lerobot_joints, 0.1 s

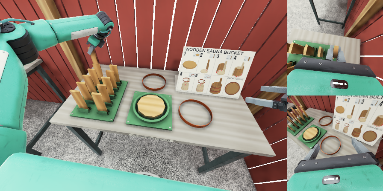R joints 122 101 -115 127 -74 43 -19, 495 -388 1065, 64 55 -54, 64 -77 -1, 110. L joints 105 33 -111 62 -108 103 113, 745 436 1056, -1 63 -77, 100 -1 -2, 13. Torso joints 599. Base. Camera 130 11 1389, 66 10 -74, 15 -99 0
{"right_j1.pos": 122.4, "right_j2.pos": 101.4, "right_j3.pos": -115.3, "right_j4.pos": 126.5, "right_j5.pos": -74.0, "right_j6.pos": 43.3, "right_j7.pos": -19.2, "right_grip.pos": 100, "left_j1.pos": 105.3, "left_j2.pos": 32.9, "left_j3.pos": -111.2, "left_j4.pos": 62.4, "left_j5.pos": -108.1, "left_j6.pos": 102.7, "left_j7.pos": 113.1, "left_grip.pos": 12, "t1.pos": 599.1, "forward.pos": 0.0, "left.pos": 0.0, "turn_left.pos": 0.0}

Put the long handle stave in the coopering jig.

{"right_j1.pos": 122.4, "right_j2.pos": 101.4, "right_j3.pos": -115.2, "right_j4.pos": 126.6, "right_j5.pos": -73.9, "right_j6.pos": 43.3, "right_j7.pos": -19.3, "right_grip.pos": 100, "left_j1.pos": 106.6, "left_j2.pos": 32.7, "left_j3.pos": -110.8, "left_j4.pos": 61.9, "left_j5.pos": -107.9, "left_j6.pos": 103.8, "left_j7.pos": 111.9, "left_grip.pos": 0, "t1.pos": 599.1, "forward.pos": 0.0, "left.pos": 0.2, "turn_left.pos": 0.0}
